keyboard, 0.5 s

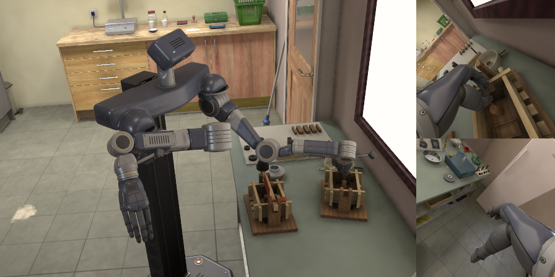R -235 757 911, 0 100 0, 34 0 -94, 96, tips 15 -12 123, 21 106 124, 4 106 125, -13 107 122, -28 104 102. L 519 1007 1471, 5 99 10, -19 11 -98, 14, tips 14 -32 124, 23 -60 126, 6 -61 125, -10 -38 58, -22 -42 51. Base. Camera 1908, -3 48 88, 100 7 0

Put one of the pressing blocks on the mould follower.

L> z8 thumb -3 25 8 index 2 -17 4 middle 1 -12 4
